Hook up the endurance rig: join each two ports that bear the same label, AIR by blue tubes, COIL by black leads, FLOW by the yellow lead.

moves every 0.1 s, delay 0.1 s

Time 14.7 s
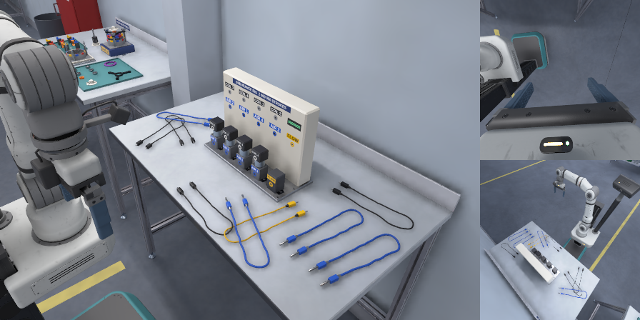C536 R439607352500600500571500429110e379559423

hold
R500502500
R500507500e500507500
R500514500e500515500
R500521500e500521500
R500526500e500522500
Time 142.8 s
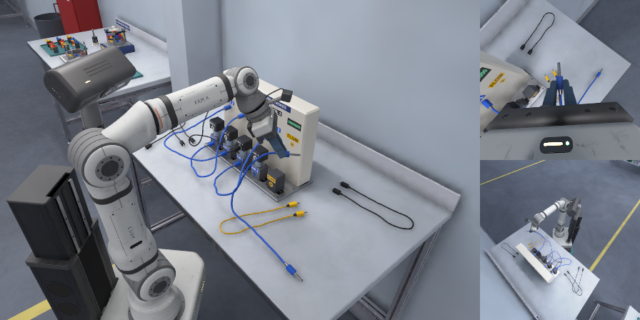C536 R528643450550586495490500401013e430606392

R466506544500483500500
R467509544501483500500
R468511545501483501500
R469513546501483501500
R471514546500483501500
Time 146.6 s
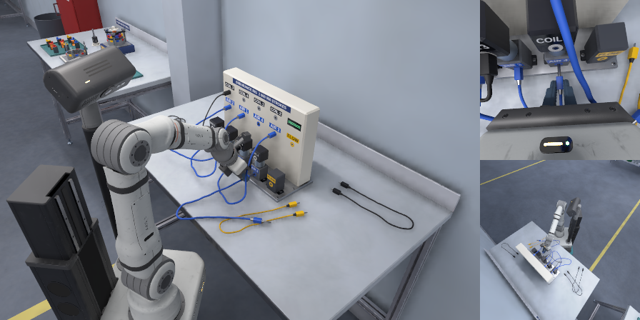C536 R505698491540587530561500421013e440606401

R510499508
R513500510
R513500511501499499500
R515500512
R516499514
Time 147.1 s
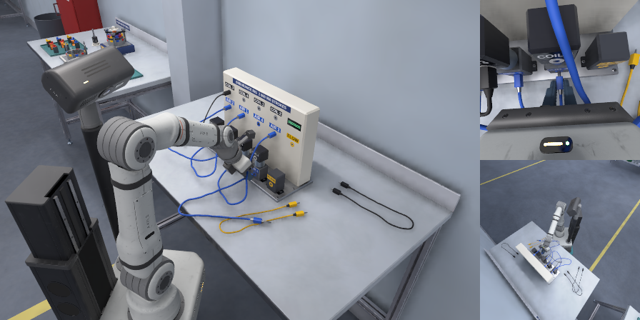C536 R508698493538588529561499421013e442606406

R517500514
R515499513
R514499512
R511499510
R506499506
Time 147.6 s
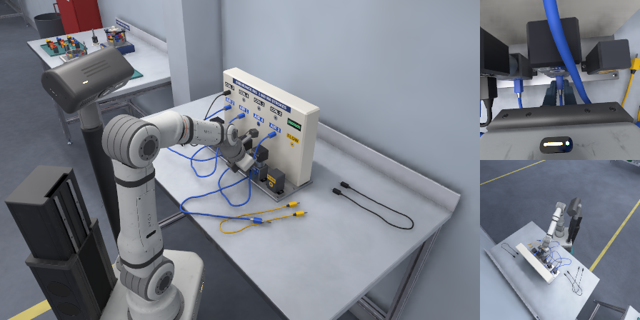C536 R510698495538588528561499421013e444606408

R501499502
R499499500
R498499500
hold
hold
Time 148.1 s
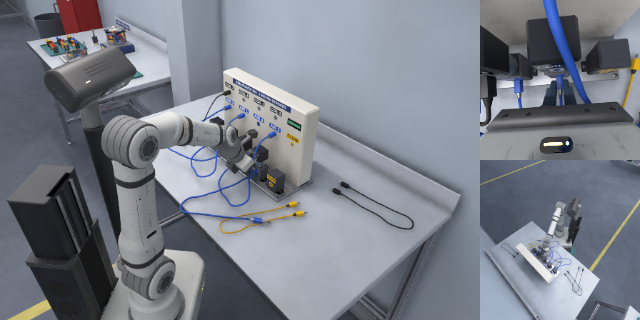C536 R510699495539587530561500421013e443606406

R500500500500500500500
hold
hold
hold
R499499500501500500517
R498498499
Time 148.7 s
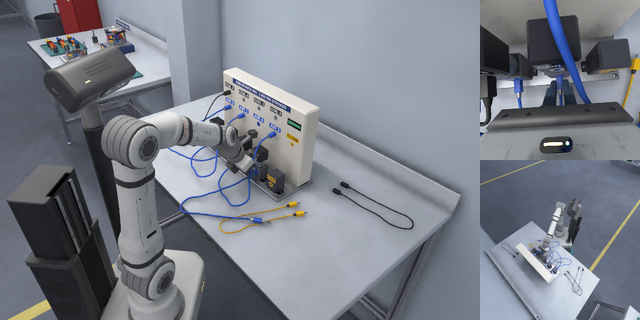C536 R510699495539587530561500421013e443606406

hold
R497497499
R496491497500501500500
R492482494
R487471491500502500500
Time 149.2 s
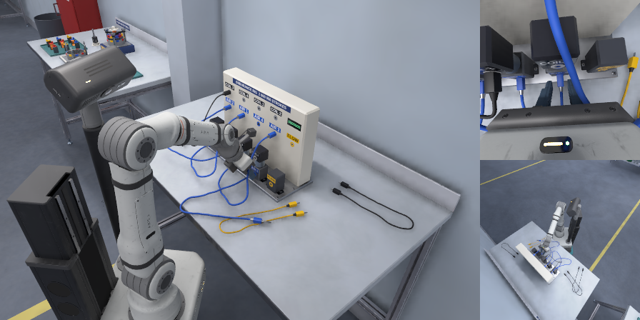C536 R508696494539587530561500421030e442606404

R484463490500503500500
R480453491500503500500
R478447491500504500500
R482449485500507500500
R489456476500511500500
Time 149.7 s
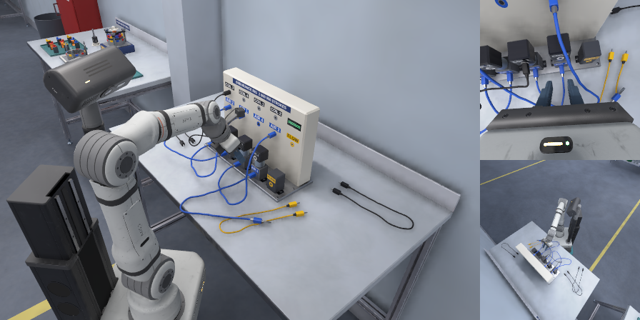C536 R498671488542587527554500416030e433606388

R502471462500516500500
R513487450500520500500
R521504442499524500500
R522518440499527500500
R520533447499528500500
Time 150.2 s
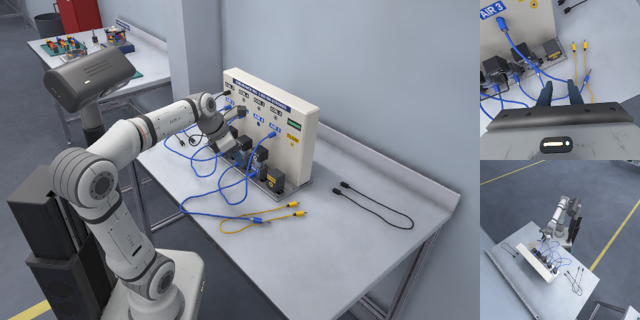C536 R504666462549587510520500402030e425609378

R516544457500528500500
R511549472500524500500
R506546482499519500500
R503535490499514500500
R502523495500509500500
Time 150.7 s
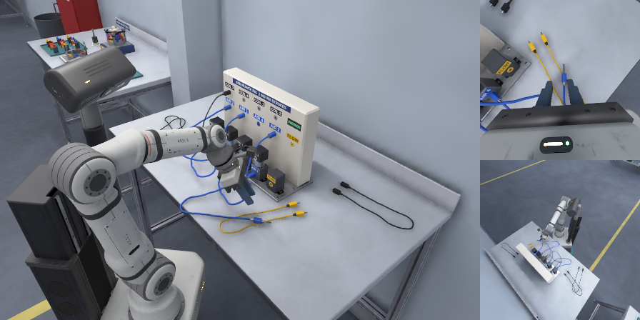C536 R509686448549587492483500401030e425608382

R502512498500504500500
R502506498
R501502499
hold
hold
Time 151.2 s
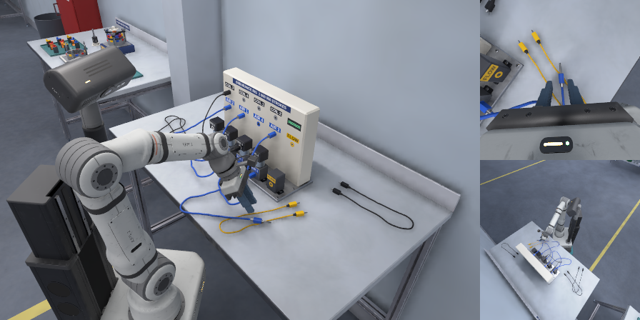C536 R510691447548587489478500402030e428607385

R504509498
R507517497
R508521496
R506518497500500499500
R504514498
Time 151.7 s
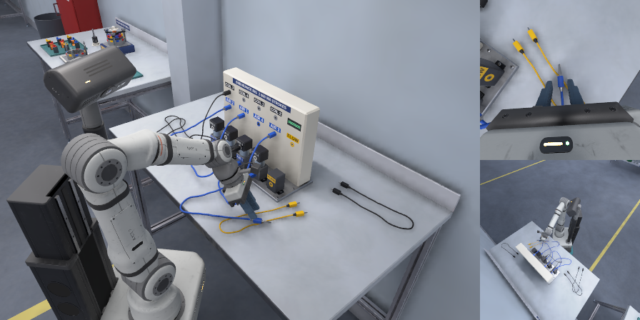C536 R513699446549587489478500402030e430607389

R503512499
R502510499
R502510499
hold
R500502500
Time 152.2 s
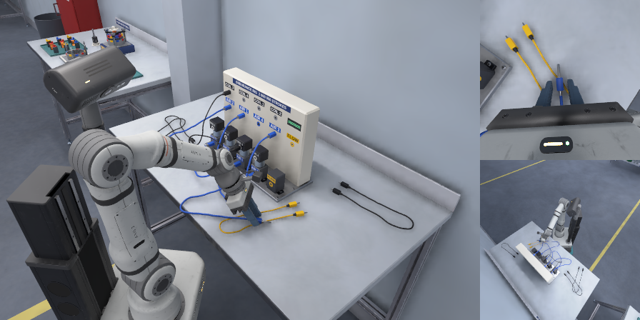C536 R514704446549586489478500403030e432606391

hold
R500500500500500500470
hold
hold
hold
hold
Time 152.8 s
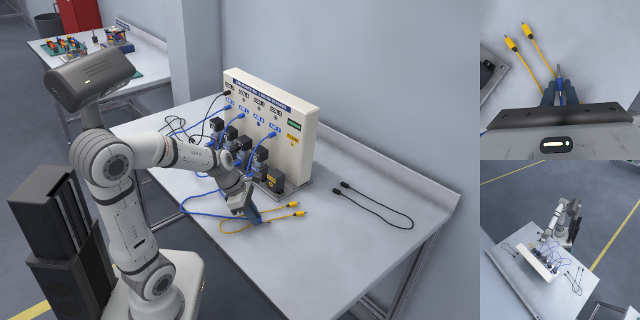C536 R514704446549586489478500403015e432606392

hold
hold
hold
R500490500500499500500
R500478501500497500500
R499464504500495500500
